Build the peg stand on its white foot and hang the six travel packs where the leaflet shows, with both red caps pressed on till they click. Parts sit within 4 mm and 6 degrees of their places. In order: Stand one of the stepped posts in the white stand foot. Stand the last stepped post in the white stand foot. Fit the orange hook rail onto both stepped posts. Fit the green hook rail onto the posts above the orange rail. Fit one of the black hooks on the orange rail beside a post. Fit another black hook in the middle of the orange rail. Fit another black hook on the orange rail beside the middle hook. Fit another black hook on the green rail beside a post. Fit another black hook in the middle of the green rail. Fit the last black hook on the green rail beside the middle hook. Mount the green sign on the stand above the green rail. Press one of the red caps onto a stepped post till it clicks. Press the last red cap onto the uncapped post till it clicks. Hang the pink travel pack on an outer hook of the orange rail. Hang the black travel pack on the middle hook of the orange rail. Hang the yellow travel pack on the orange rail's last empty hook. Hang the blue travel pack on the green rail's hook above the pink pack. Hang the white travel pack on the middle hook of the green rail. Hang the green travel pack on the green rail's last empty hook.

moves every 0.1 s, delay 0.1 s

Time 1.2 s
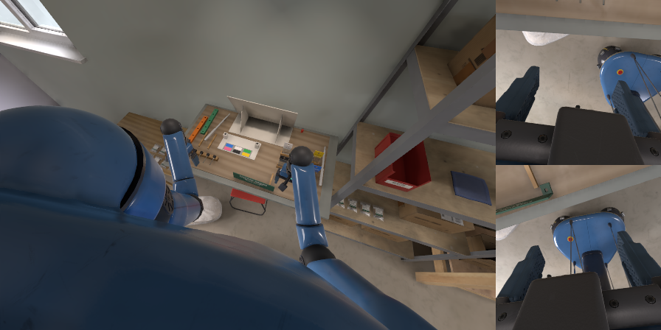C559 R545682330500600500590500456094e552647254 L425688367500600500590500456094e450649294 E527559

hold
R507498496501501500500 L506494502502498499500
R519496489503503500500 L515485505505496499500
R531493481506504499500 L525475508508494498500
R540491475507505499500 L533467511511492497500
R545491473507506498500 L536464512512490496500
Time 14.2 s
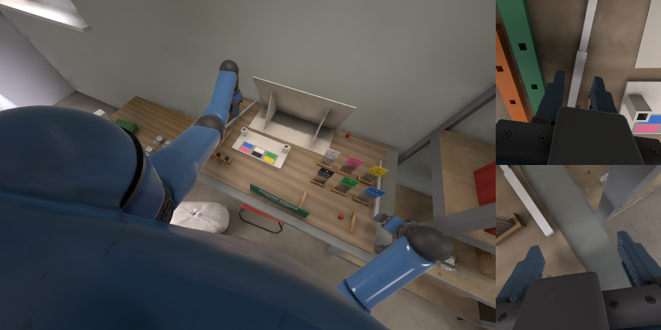C559 R628665282536588531565500424094e555654219 L480663425500600500579500439034e470608345 E527559

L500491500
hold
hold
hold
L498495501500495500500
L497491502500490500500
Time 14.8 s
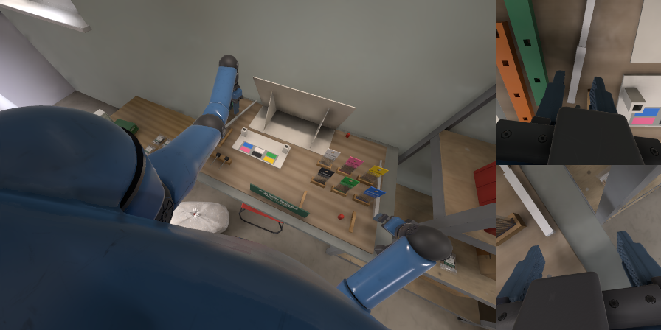C559 R628665282536588531565500424094e555654219 L480659425500600500579500439034e470607346 E527559

L495486503500486500500
L494484503500483500500
L494483504500481500500
L494483504500481500500
L494483503500482500500
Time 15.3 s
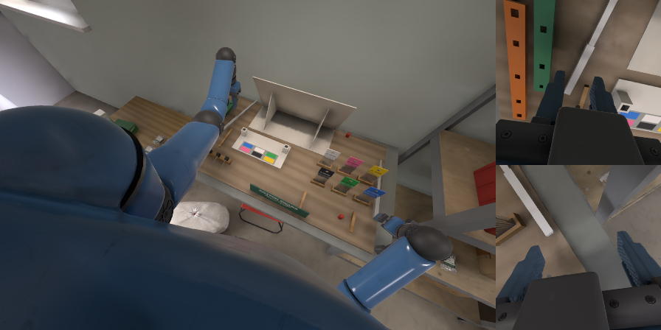C559 R628665282536588531565500424094e555654219 L478652426500600500593500463034e468604348 E527559

L494484503500482500500
L494485503500481500500
L495486503500482500500
L495488503500482500500
L496490502500482500500
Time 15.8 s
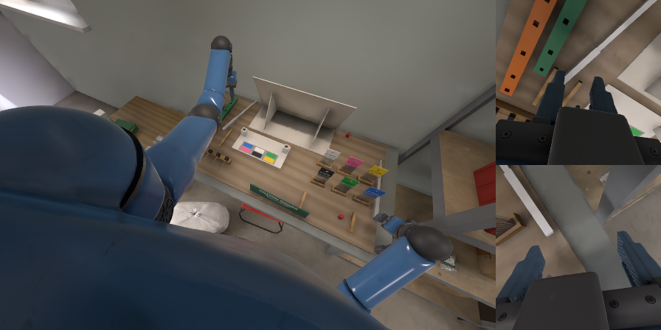C559 R628665282536588531565500424094e555654219 L475643428500600500600500497034e467600350 E527559

L496491502500481500500
L496492502500481500500
L496494502500482500500
L497496502500482500500
L497497502500482500500
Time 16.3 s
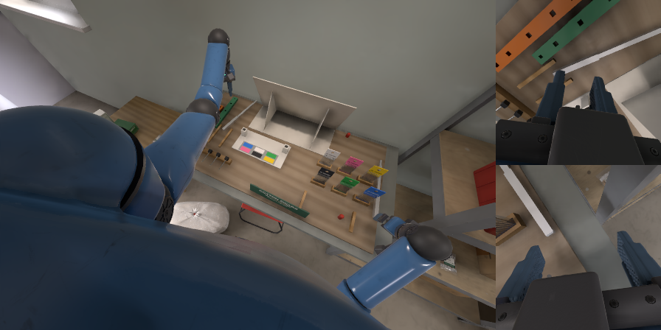C559 R628665282536588531565500424094e555654219 L473639429500600500595500532034e466597351 E527559

L498498501500482500500
L498499501500482500500
L499499501500482500500
L499499500500481500500
L500500500500481500500
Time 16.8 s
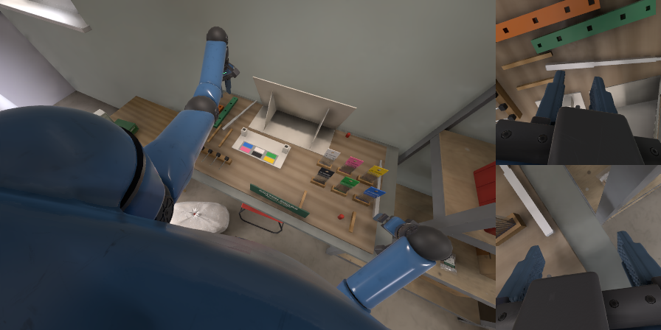C559 R628665282536588531565500424094e555654219 L471638430500600500578500563034e465595352 E527559

L500500500500482500500
L500500500500482500500
L500500500500482500500
L501500500500482500500
L502499500500482500500
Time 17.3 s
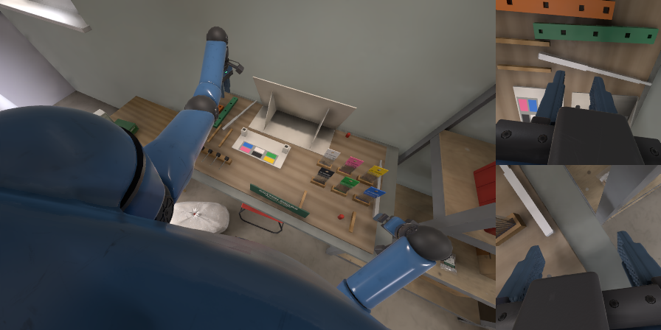C559 R628665282536588531565500424094e555654219 L471638430500600500551500586034e465595352 E527559

L502500499500482500500
L502500499500481500500
L502501499500481500500
L503502499500482500500
L503504499500482500500
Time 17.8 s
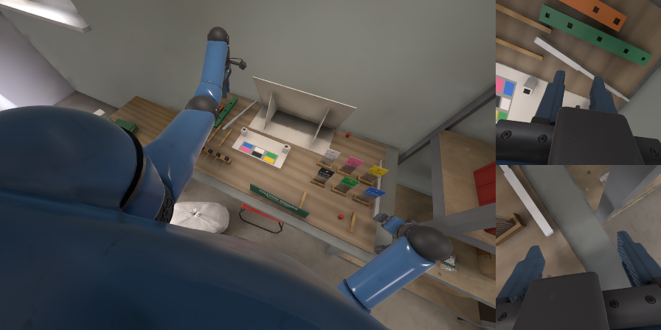C559 R628665282536588531565500424094e555654219 L472638430500600500517500599034e466595352 E527559

L504506498500482500500
L504507498500482500500
L504508498500481500500
L505509498500481500500
L505511497500482500500
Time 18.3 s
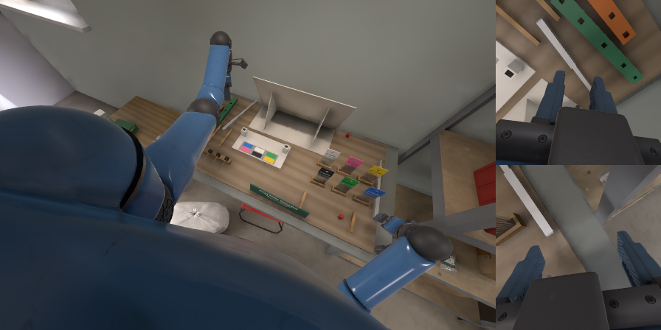C559 R628665282536588531565500424094e555654219 L474642429500600500482500598034e467597351 E527559

L505513497500482500500
L506514497500482500500
L507515497500482500500
L506516497501482500500
L506517497501482500500
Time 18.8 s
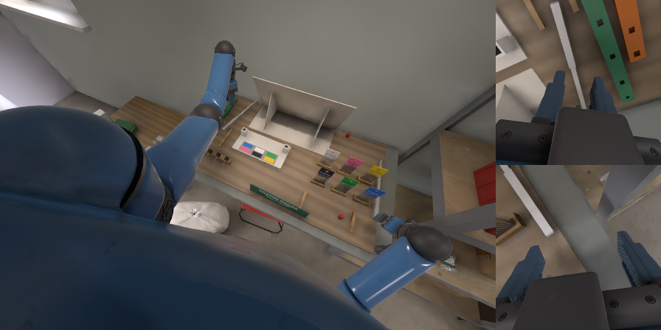C559 R628665282536588531565500424094e555654219 L478649428500600499449500586034e469601349 E527559

L506516496500482500500
L506515497500483500500
L505513497500486500500
L504509498500489500500
L502505499
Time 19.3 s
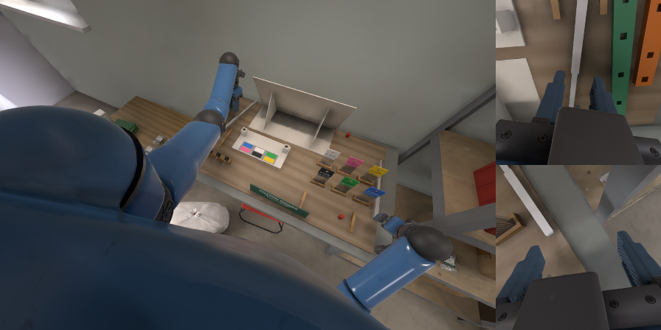C559 R628665282536588531565500424094e555654219 L481658426500600500424500565034e470605347 E527559

hold
L500499500500500500500
L500499500
L500502500
L500513499
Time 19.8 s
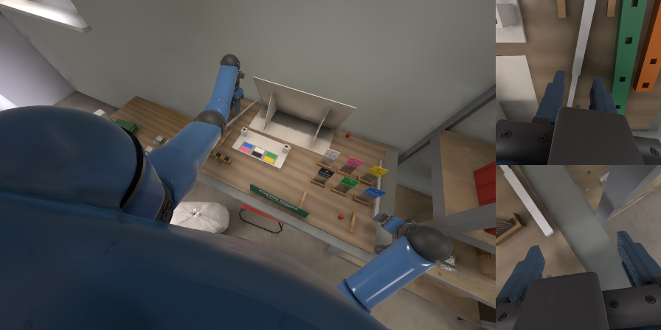C559 R628665282536588531565500424094e555654219 L482659426500600500421500561034e470605347 E527559

L500524499
L500530499
L500530500
L500524500
L499516500
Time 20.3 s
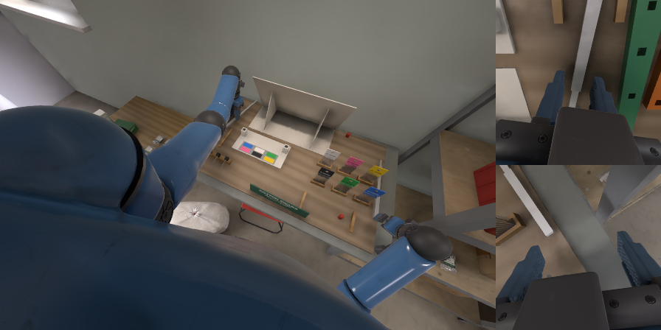C559 R628665282536588531565500424094e555654219 L482672426500600499421500561034e470604347 E527559

L499508500
L500503500
hold
L500499500500500500466
hold
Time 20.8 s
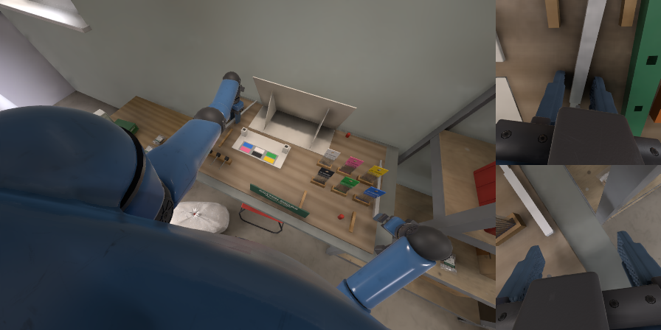C559 R628665282536588531565500424094e555654219 L481677426500600500421500561034e471603348 E527559

hold
hold
hold
hold
hold
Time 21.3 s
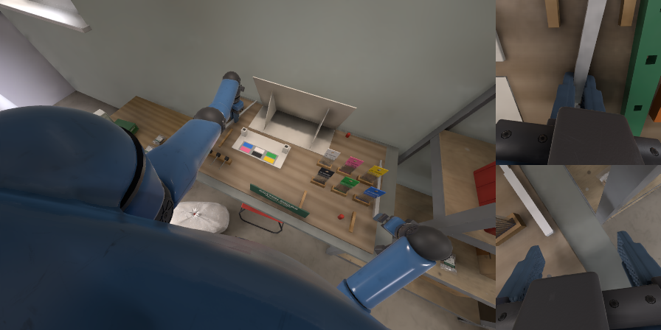C559 R628665282536588531565500424094e555654219 L481676426500600500421500561013e470603348 E527559

hold
L500486500
L500471500
L500458500
L500449500
L500445499
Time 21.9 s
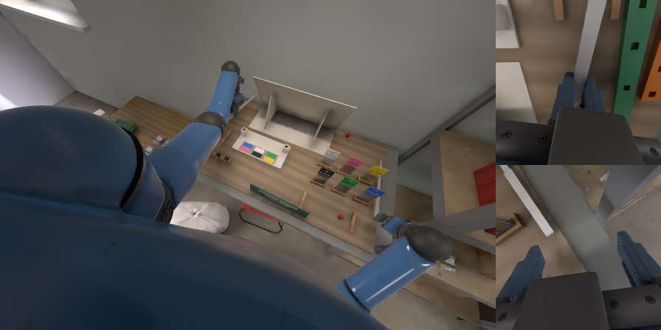C559 R628665282536588531565500424094e555654219 L481663426500600500421500561013e470606346 E527559

L500446499500500499500
L500446500501500499500
L499449500503499498500
L498466499508499494500
L496483498513499491500
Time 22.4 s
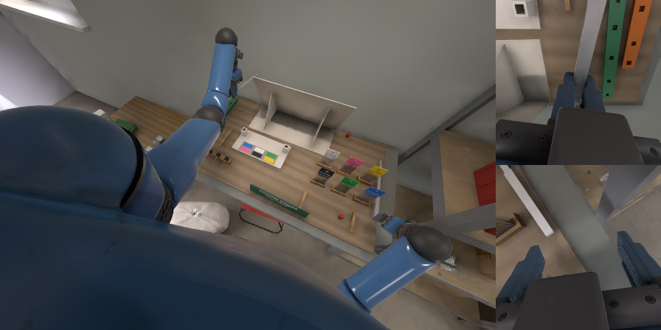C559 R628665282536588531565500424094e555654219 L481635426503600505421499561013e470602348 E527559

L495493496515498490500
L495494497515498490500
L497494497515499490500
L498494496515499489500
L500496494515498489500
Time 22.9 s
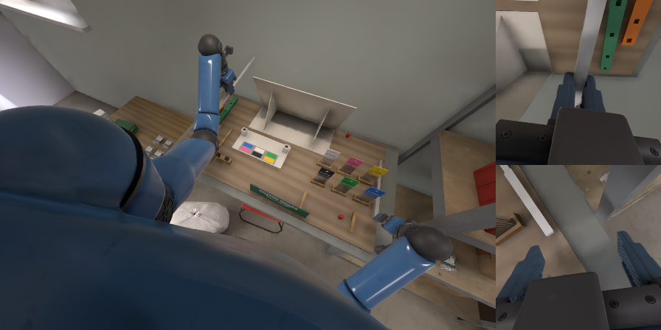C559 R628664282536588531565500424094e555654219 L479630424520592533419497558013e464618339 E527559

L500497494515498490500
L502498493515498490500
L503499492515498490500
L505501490515498490500
L507502489515498490500
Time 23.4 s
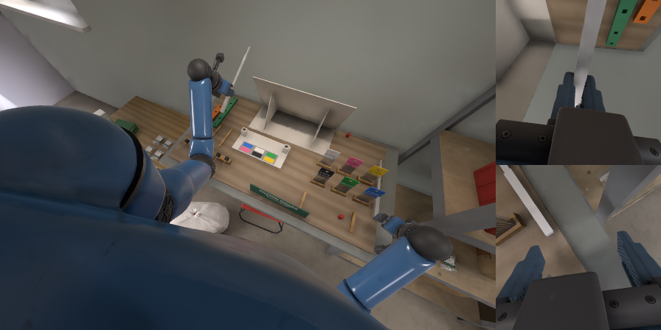C559 R628665282536588531565500424094e555654219 L480629420534574558416497554013e460634324 E527559

L509503488516498490500
L510504487516498490500
L510505486515498489500
L510504486515498489500
L510504485516498490500
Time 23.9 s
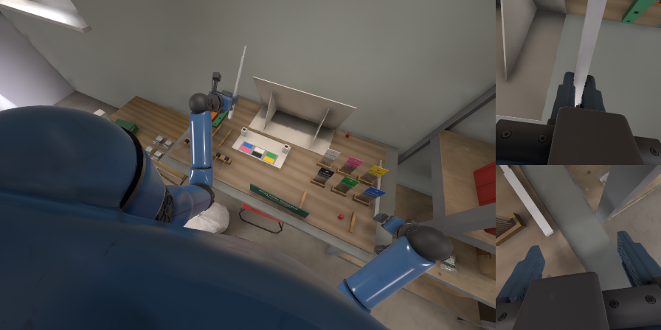C559 R628665282536588531565500424094e555654219 L485632413543546578413498550013e459647303 E527559

L510504485516498490500
L509504485515498490500
L510503484515498490500
L514501482515499491500
L516501481514500493500
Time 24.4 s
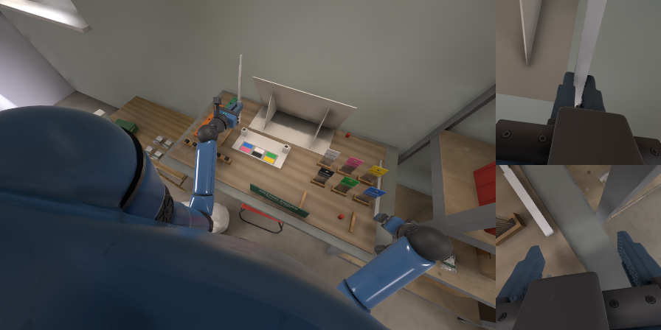C559 R628665282536588531565500424094e555654219 L491634405546513588411500546013e459653280 E527559

L512509486509500495500
L506517493504500497500
L502512498
hold
L500500500
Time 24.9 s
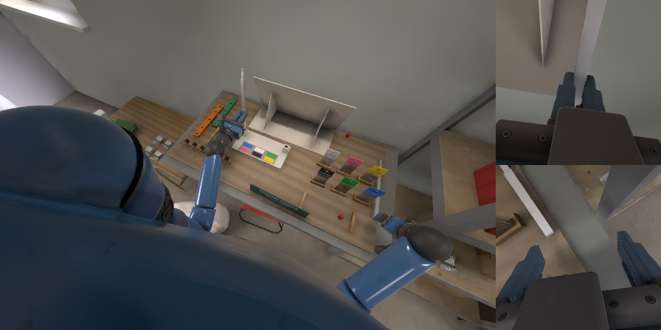C559 R628665282536588531565500424094e555654219 L496639400546500589411500546013e459654270 E527559

hold
hold
L500499500
hold
L500498500
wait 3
L500501500
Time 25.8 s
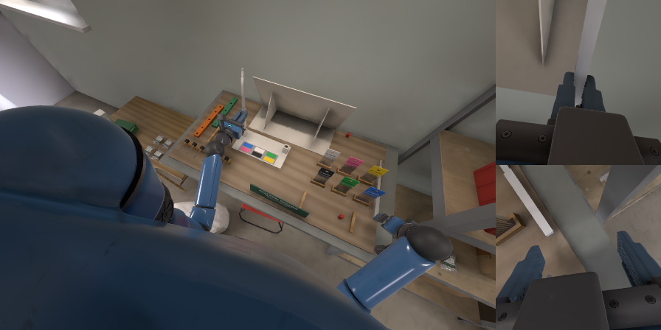C559 R628665282536588531565500424094e555654219 L496639400546500589411500546013e459654270 E527559

L500503499
L500505499
L500505499
L501505500
L500505500
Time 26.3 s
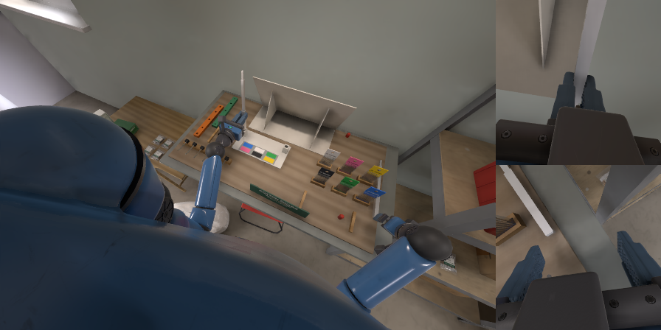C559 R628665282536588531565500424094e555654219 L496641400546500589411500546013e459654269 E527559

L500505500
L500505500
L500505499
L500505499
L500505500
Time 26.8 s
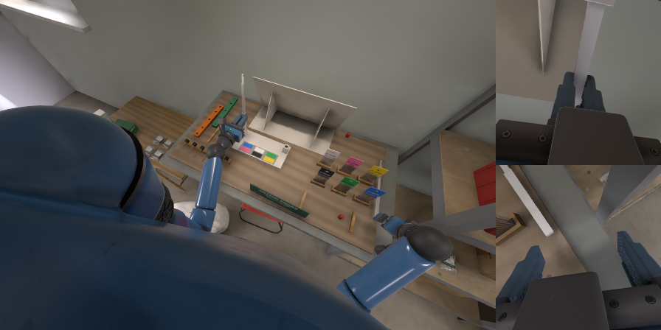C559 R628665282536588531565500424094e555654219 L496644400546500589411500546013e459654269 E527559

L500505500
L500505500
L500506499
L500505499
L500505500
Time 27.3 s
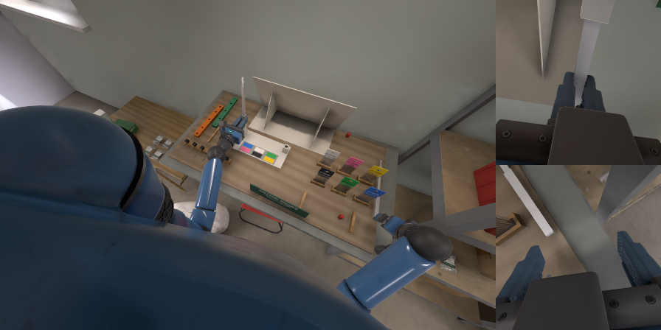C559 R628665282536588531565500424094e555654219 L496647400546500589411500546013e459654268 E527559

L500505500
L500505500
L500505499
L500505499
L500505499
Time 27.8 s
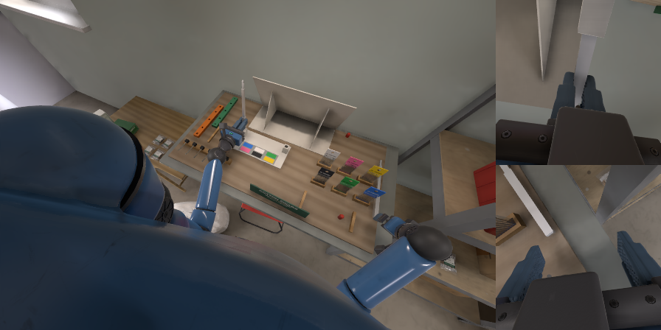C559 R628665282536588531565500424094e555654219 L496650400546500589411500546013e459654268 E527559

L500505499
L500504500
L500502500
hold
hold
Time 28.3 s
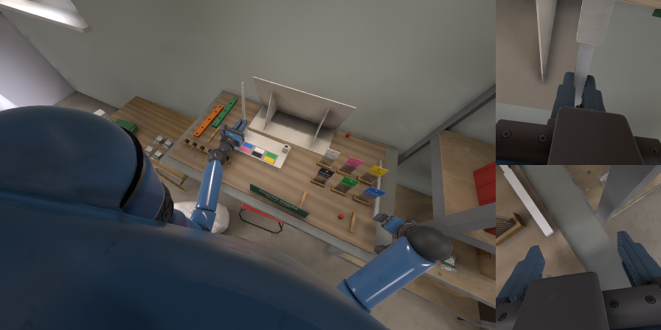C559 R628665282536588531565500424094e555654219 L496652400546500589411500546013e459654268 E527559

L500502500500500500515
hold
hold
L500500500
hold
hold
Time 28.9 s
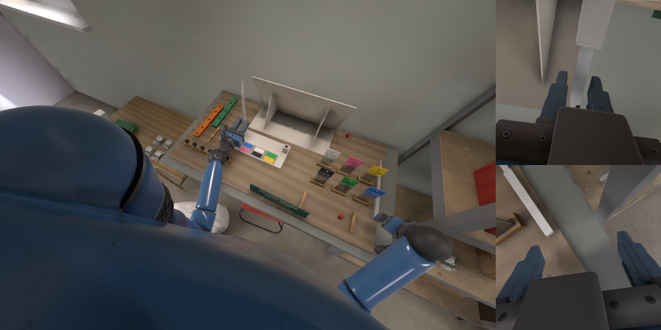C559 R628665282536588531565500424094e555654219 L496652400546500589411500546028e459654268 E527559

hold
hold
hold
hold
hold
R503488506503500500500 L494499489
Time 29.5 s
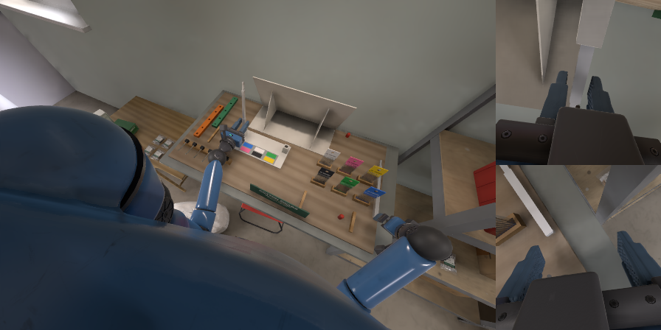C559 R628665282536588531565500424094e555654219 L496652400546500589411500546028e459654268 E527559

R507475512505499499500 L489498478
R510465517507499499500 L486493472
R513459522508498499494 L485485471
R516459527507497499500 L487472476
R517462531504496499482 L491460482
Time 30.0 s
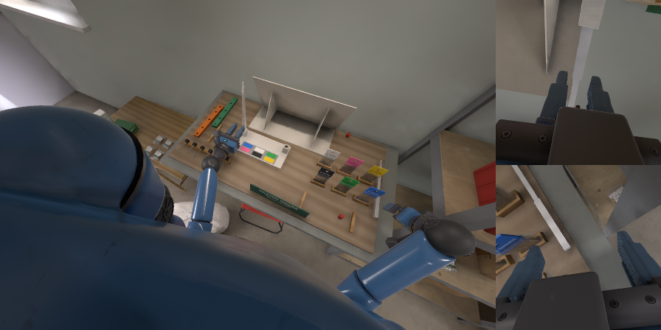C559 R632650289537584540567507426094e564653227 L490649388546500589411500546028e458653257 E527559

R519470536500495499500 L492455485
R521478539496494499484 L492455485
R522487541492492499500 L492456485
R522494543489491499484 L493459486
R520501541487491500500 L495467489
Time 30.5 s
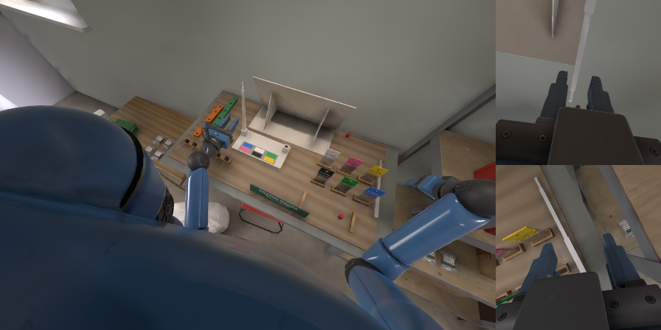C559 R643636310533585542574503433060e584645247 L485625379546500589411500546028e459653251 E527559

R517507539486491502490 L496475492
R512514535486492504500 L498486496
R507520531486492506500 L499495499
R501525524487493508500
R495529519488494510500
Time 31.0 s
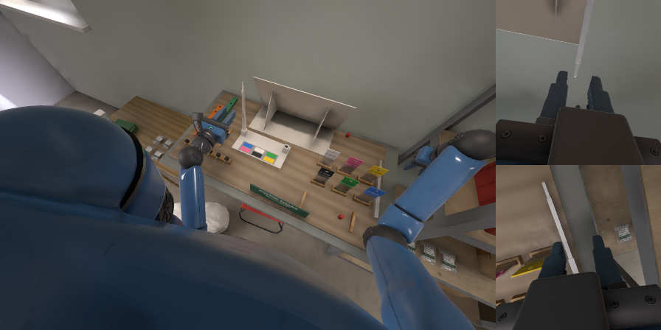C559 R651641330523595522585492447036e595630266 L483614375546500589411500546028e459653253 E527559

R491532515488494511500
R490531512489495510497
R492525509492497509500
R494519506494498507500
R497510503497498503500 L500500499
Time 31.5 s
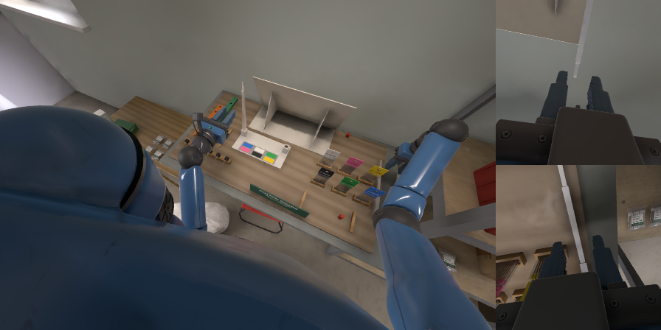C559 R647657338503600503590499457036e599620276 L483614375546500589411500546028e459653253 E527559

R498502501499499501500
R499499499
hold
hold
hold
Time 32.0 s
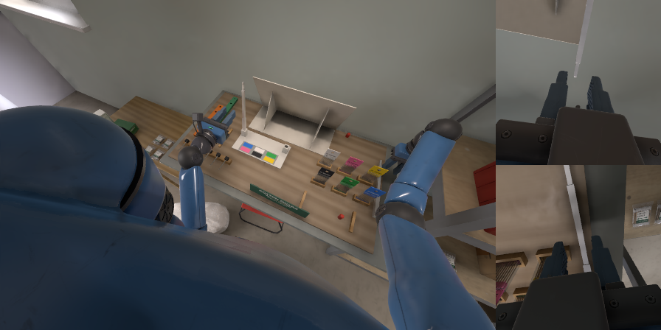C559 R646659339500600499591500458033e599618277 L483615375546500589411500546028e459653253 E527559

R501513500
R501526499
R500532499
R500530499
R500524500
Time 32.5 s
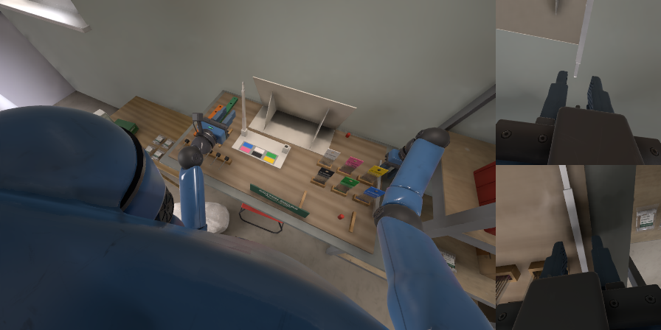C559 R646671339499600499591500458033e599619276 L483615375546500589411500546028e459653252 E527559

R500517500
R499508500
hold
hold
R500500499501500500467
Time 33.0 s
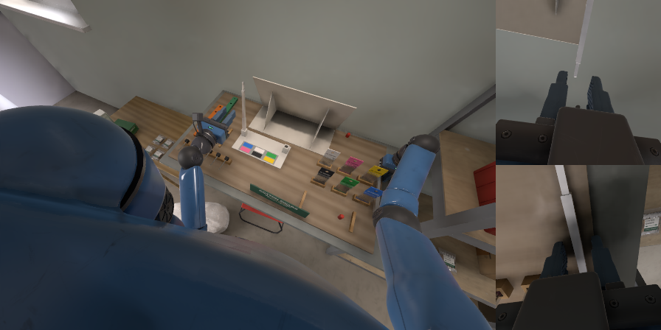C559 R646677339500600499591500458033e598620276 L483615375546500589411500546028e459653252 E527559

hold
R500500500
hold
hold
hold
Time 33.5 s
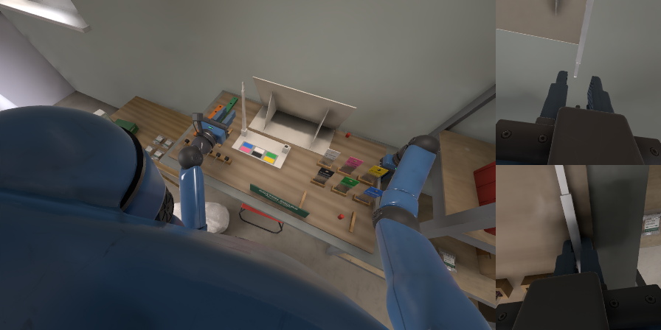C559 R646677339500600500591500458009e598621275 L483615375546500589411500546028e459653252 E527559

hold
hold
R500487500
R500474500
R501466503500498499500
R503465506500495499500
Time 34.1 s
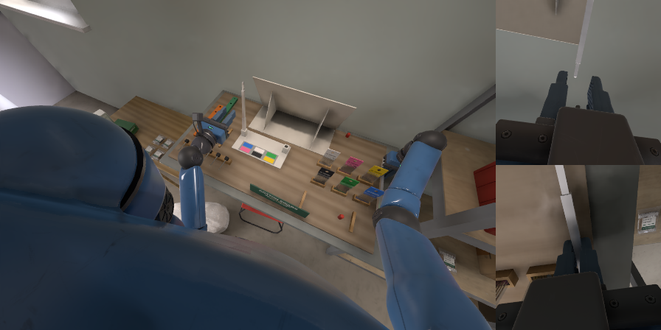C559 R646670339500600501591500458009e598620275 L483615375546500589411500546028e459653252 E527559

R507463515502491499500
R510462522503486499500
R509461526504483499500
R505461526505483499500
R496461525507484500500
